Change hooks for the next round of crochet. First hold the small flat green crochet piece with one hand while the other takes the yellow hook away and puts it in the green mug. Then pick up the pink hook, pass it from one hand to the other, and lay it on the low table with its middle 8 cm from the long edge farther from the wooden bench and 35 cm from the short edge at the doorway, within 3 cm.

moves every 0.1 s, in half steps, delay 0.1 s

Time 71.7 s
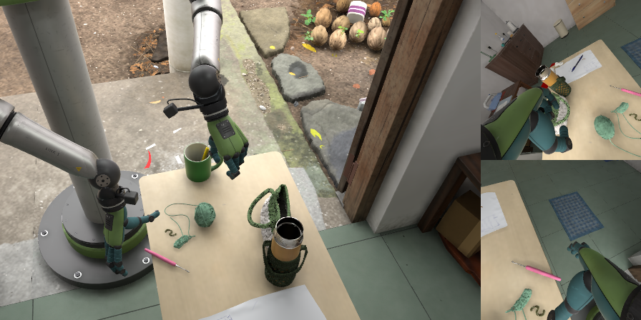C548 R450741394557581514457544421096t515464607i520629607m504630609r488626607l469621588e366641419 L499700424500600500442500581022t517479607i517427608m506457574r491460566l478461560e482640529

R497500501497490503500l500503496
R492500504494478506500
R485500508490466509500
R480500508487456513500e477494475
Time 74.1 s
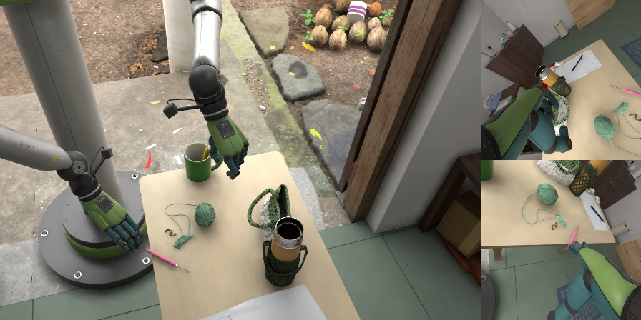C548 R427745407483599497588514455096t515464606i521630607m504631608r488631604l469625583e356632401 L499700424500600500442500581022t517479607i517427608m506457574r491460566l478461560e482640529

hold
R500506500500502500500
R504510501
R508512501500502500500
R511512498500504500500
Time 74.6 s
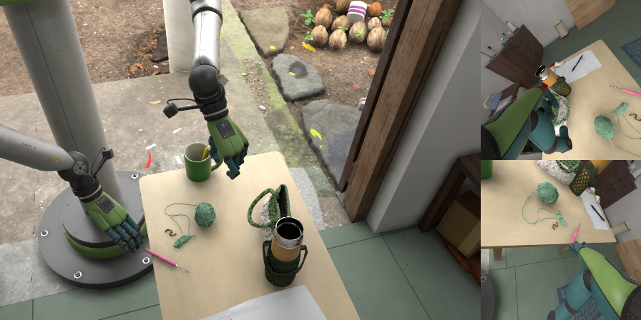C548 R428746407483599497588514455096t515464606i521630607m504631608r488631604l469625583e357633403 L499700424500600500442500581022t517479607i517427608m506457574r491460566l478461560e482640529

R515510494
R515504492
R516500491
R518500489
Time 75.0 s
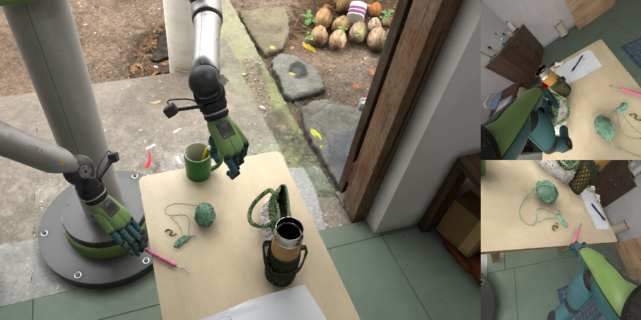C548 R430748406483598498587514453096t515464606i521630607m504631608r488631604l469625583e360634405 L499700424500600500442500581022t517479607i517427608m506457574r491460566l478461560e482640529

R521500488
R522500486
R526500486
R526500486
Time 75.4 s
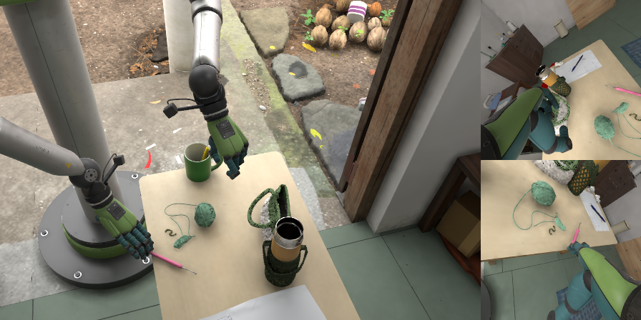C548 R435748404483599498587514453096t515464606i521630607m503630608r488631604l469625583e365634407 L499700424500600500442500581022t517479607i517427608m506457574r491460566l478461560e482640529

R526498486498500499500
R527498484i500500501m501500500
R526500486e521504520
R524500485e518508523
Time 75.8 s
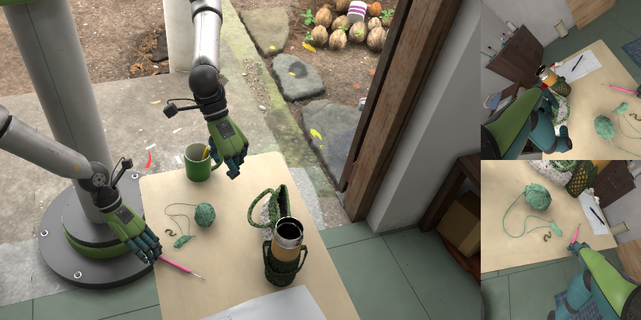C548 R441748401483599497587514453096t515464606i521630607m503630608r488631604l469625583e370634410 L499700424500600500442500581022t517479607i517427608m506457574r491460566l478461560e482640529

R520500490e514506520
R513500494e510504514
R507500498
hold
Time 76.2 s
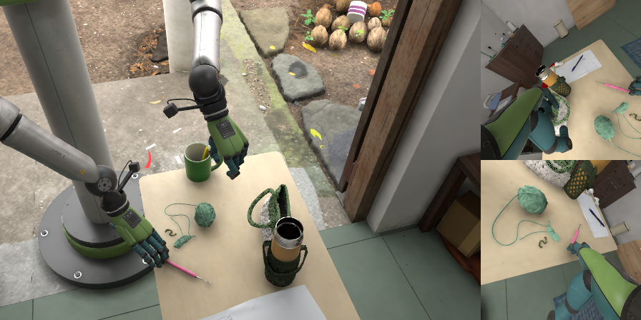C548 R445748398483599497587514453096t515464606i521630607m504630608r488631604l469625583e373635414 L499700424500600500442500581022t517479607i517427608m506457574r491460566l478461560e482640529

R501500498
hold
Ri499500499
R500498500
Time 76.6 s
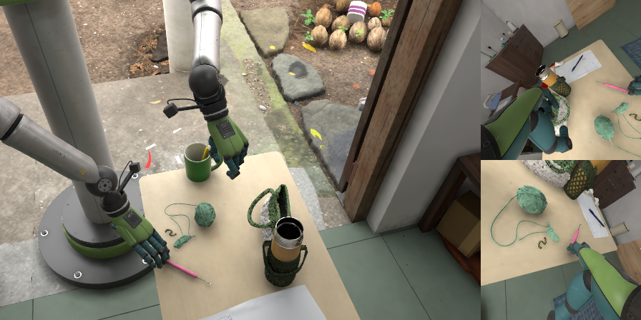C548 R445748398483599497587513453096t515464606i522630607m504630608r488631604l469625583e374635415 L499700424500600500442500581022t517479607i517427608m506457574r491460566l478461560e482640529

R499494502
R495484503e473502485
R492472504e459500471
R485458501501502498500
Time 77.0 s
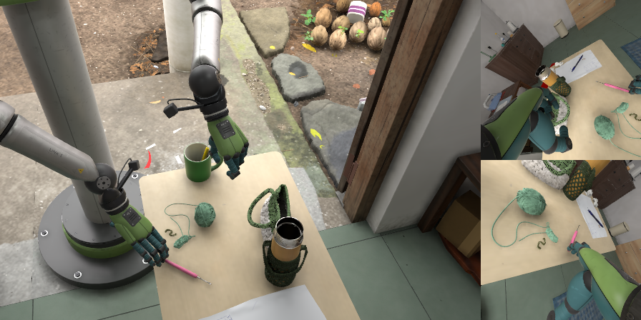C548 R444745398483599497587513453096t515464606i521630607m504630608r488631604l469625583e371635413 L499700424500600500442500581022t517479607i517427608m506457574r491460566l478461560e482640529

R474444495501504496500
R460434487501508496500
R454430480500512494500
R449428475501514492500e415472452
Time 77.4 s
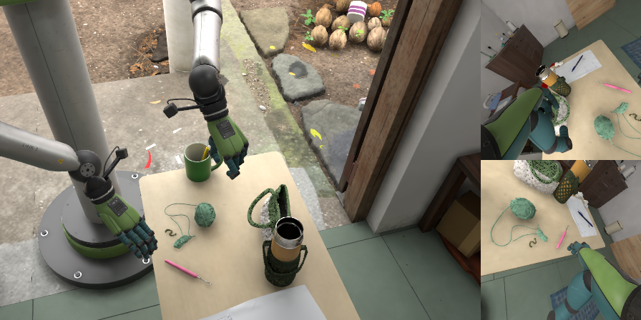C548 R438732396486599497585510449096t515464606i521630607m504630608r488631604l469625583e357632401 L499700424500600500442500581022t517479607i517427608m506457574r491460566l478461560e482640529

R446428471503514491500e418468455
R446428471503514491500e417466464
R446428473501514492500e419468471
R446428471501514492500e424466476
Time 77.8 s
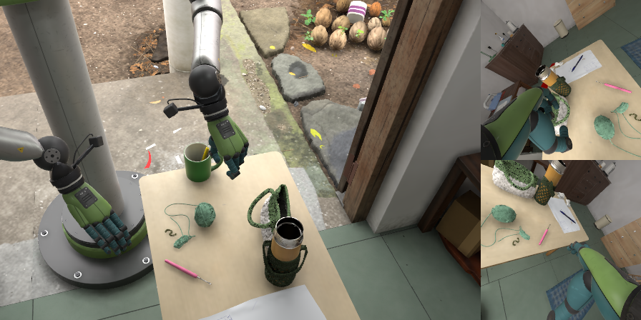C548 R427716390494600499580505440096t515464606i521630607m504630608r488631604l469625583e339626392 L499700424500600500442500581022t517479607i517427608m506457574r491460566l478461560e482640529

R450430473501514492500e428466482
R455442476502512494500
R468458483502510494500
R482476490
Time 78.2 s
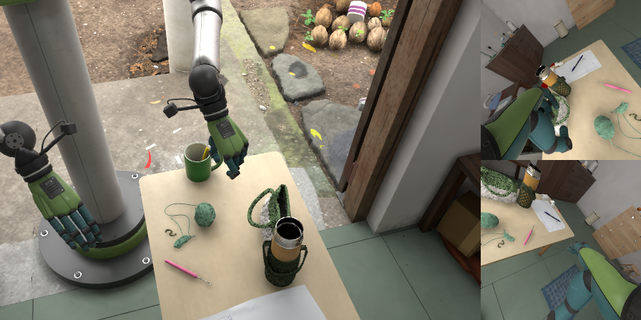C548 R417702384499600499574500433096t515464606i521630607m504630608r488631604l469625583e323619388 L499700424500600500442500581022t517479607i517427608m506457574r491460566l478461560e482640529

R492490497
hold
hold
hold
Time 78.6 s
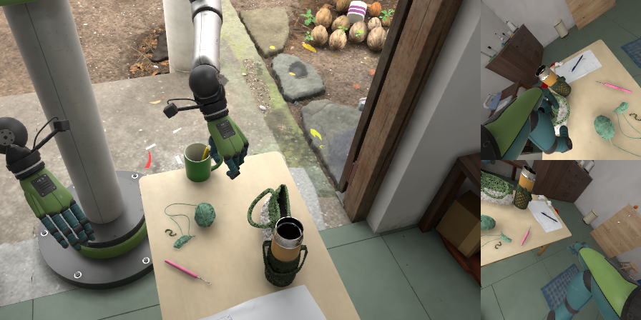C548 R416700384500600500573500432096t515464606i521630607m504630608r488631604l469625583e320617387 L499700424500600500442500581022t517479607i517427608m506457574r491460566l478461560e482640529

hold
hold
hold
hold
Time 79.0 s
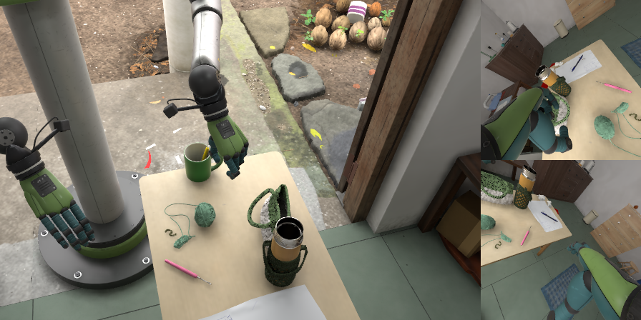C548 R416700384500600500573500432096t515464606i521630607m504630608r488631604l469625583e320617387 L499700424500600500442500581022t517479607i517427608m506457574r491460566l478461560e482640529

hold
hold
hold
hold
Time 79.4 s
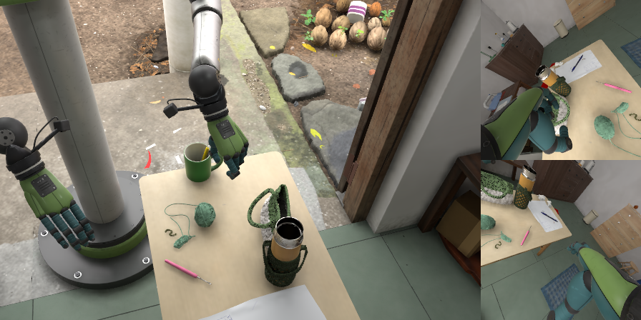C548 R416700384500600500573500432096t515464606i521630607m504630608r488631604l469625583e320617387 L499700424500600500442500581022t517479607i517427608m506457574r491460566l478461560e482640529

done
